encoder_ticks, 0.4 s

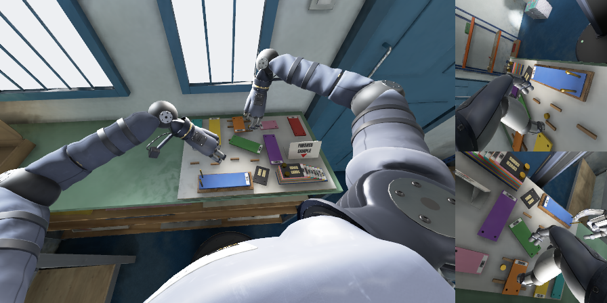R joints 79 56 -80 87 99 -92 -121, 533 -329 143, 40 -10 -91, -78 49 -39, 73, tips 15 2 125, 24 91 126, 6 91 126, -10 40 66, -21 39 60. L joints 72 17 -81 94 99 -65 -79, 437 -92 126, 27 -25 -93, 79 62 7, 72, tips 15 -3 125, 24 -90 126, 6 -90 126, -10 -40 66, -21 -39 60. Torso joints 697. Base. Head -23 55. Camera 117 -28 598, 53 -22 -82, -39 -92 0
2945,2689,1141,3043,3176,1005,673,73,15,2,125,24,91,126,6,91,126,-10,40,66,-21,39,60,2867,2241,1127,3119,3171,1304,1145,72,15,-3,125,24,-90,126,6,-90,126,-10,-40,66,-21,-39,60,697,0,0,2048,1788,2672

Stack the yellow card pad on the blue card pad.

2944,2689,1140,3043,3176,1006,673,73,15,2,125,24,91,126,6,91,126,-10,40,65,-21,39,59,2801,2193,1153,2948,3097,1495,1253,72,15,-4,125,24,-90,126,6,-90,126,-10,-40,66,-21,-39,60,697,0,0,2048,1788,2672
